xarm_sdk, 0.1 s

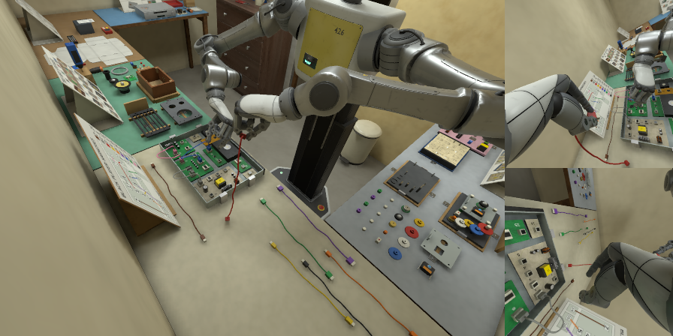R 573 -50 199, 65 17 -74, -26 97 0, 18, tips 15 26 134, 17 75 135, 7 47 80, -11 44 71. L 602 143 387, 11 -26 -96, -56 78 -28, 3, tips 16 -36 134, 17 -61 136, 7 -49 67, -11 -47 60. Base. Camera 896 491 760, -47 -48 -74, -77 63 7
right.set_servo_cartesian([573.5, -49.6, 198.6, -179.9, 42.1, -164.8])
right.set_gripper_position(152)
right.move_thumb(14.6, 26.3, 133.8)
right.move_index(16.8, 74.7, 135.2)
right.move_middle(6.8, 47.2, 80.5)
right.move_ring(-10.6, 43.6, 71.2)
left.set_servo_cartesian([601.9, 142.9, 386.7, -163.8, -3.2, -145.5])
left.set_gripper_position(21)
left.move_thumb(16.2, -36.1, 134.1)
left.move_index(17.4, -61.2, 135.5)
left.move_middle(6.8, -48.6, 67.3)
left.move_ring(-10.9, -46.9, 59.8)
base.move(0.0, 0.0, 0.0)

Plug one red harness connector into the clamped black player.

right.set_servo_cartesian([573.5, -49.3, 198.6, -179.9, 42.1, -164.7])
right.set_gripper_position(150)
right.move_thumb(14.9, 26.2, 133.8)
right.move_index(16.7, 74.7, 135.2)
right.move_middle(6.9, 46.8, 80.0)
right.move_ring(-10.6, 43.6, 71.3)
left.set_servo_cartesian([600.2, 144.3, 409.7, -165.5, 3.2, -153.0])
left.set_gripper_position(0)
left.move_thumb(21.2, -75.9, 114.1)
left.move_index(25.8, -22.2, 112.6)
left.move_middle(6.8, -48.7, 67.3)
left.move_ring(-10.8, -46.9, 59.9)
